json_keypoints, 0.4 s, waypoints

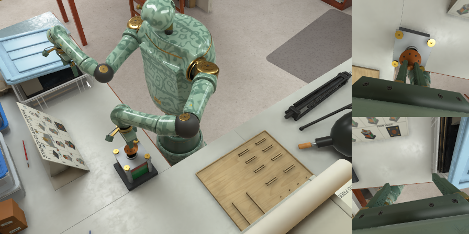R 409 -399 1121, 0 0 -100, 0 -100 0, 110. L 433 154 1036, -1 1 -100, -13 -99 -1, 16. Base. Camera 755 878 2142, -41 -49 -77, -75 66 -2
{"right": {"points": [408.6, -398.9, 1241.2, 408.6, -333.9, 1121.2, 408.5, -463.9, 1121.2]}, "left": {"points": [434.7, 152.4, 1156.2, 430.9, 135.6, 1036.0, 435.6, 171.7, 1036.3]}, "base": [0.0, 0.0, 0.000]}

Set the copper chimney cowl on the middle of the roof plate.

{"right": {"points": [408.1, -398.5, 1241.7, 408.1, -333.4, 1121.7, 408.0, -463.4, 1121.7]}, "left": {"points": [436.8, 150.3, 1140.7, 435.1, 141.1, 1020.6, 437.7, 161.0, 1020.7]}}
